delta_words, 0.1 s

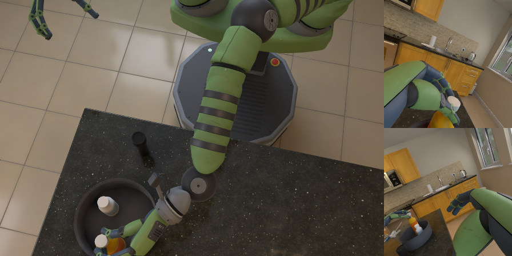R -320 801 607, 45 49 -74, -74 -27 -62, 118, tips 15 -28 141, 23 110 144, 6 110 144. L -203 867 74, -86 52 -4, 10 22 97, 29, tips 15 -21 147, 23 -68 144, 6 -62 143. Camera 1033, -1 93 37, 100 1 0

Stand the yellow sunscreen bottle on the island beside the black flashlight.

R right 0 tipaway 0 L right 0 close 1t500501500i500500500m500504500
